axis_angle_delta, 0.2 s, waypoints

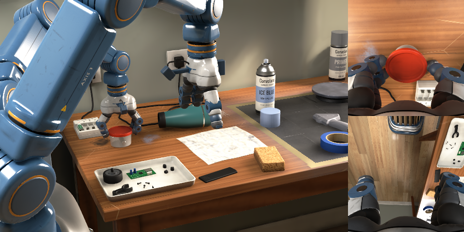R 447 19 295, 0 0 -100, 0 100 0, 115, tips 0 -72 116, 15 70 117, -15 70 117. L 403 585 51, 1 1 -100, -100 -2 -1, 69, tips 0 48 115, 16 -43 117, -16 -45 117. Camera 5 -1050 712, 31 88 -35, 94 -34 -3

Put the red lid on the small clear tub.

right position: 0.0 0.0 0.0
left position: -0.1 0.0 0.5; rotation: -0.98 0.17 -0.05 0.8; gripper: 5.4; thumb: 0.0 -1.4 -0.1; index: -0.1 1.0 -0.1; middle: 0.1 1.0 -0.1
